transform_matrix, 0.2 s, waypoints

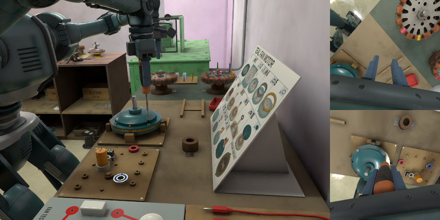R 442 -2 187, 0 -1 -100, 41 -91 1, 29. L 405 343 195, 0 0 -100, 82 57 0, 30. Base. Camera 616 -747 386, -15 92 -36, 99 14 -5
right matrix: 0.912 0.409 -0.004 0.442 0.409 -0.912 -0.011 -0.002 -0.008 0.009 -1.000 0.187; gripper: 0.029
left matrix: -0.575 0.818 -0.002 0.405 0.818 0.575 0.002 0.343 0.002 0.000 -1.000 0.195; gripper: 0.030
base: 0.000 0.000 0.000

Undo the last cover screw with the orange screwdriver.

right matrix: 0.600 0.800 -0.005 0.442 0.800 -0.600 -0.008 -0.002 -0.010 0.001 -1.000 0.184; gripper: 0.001
left matrix: -0.575 0.818 -0.002 0.405 0.818 0.575 0.002 0.343 0.003 0.000 -1.000 0.195
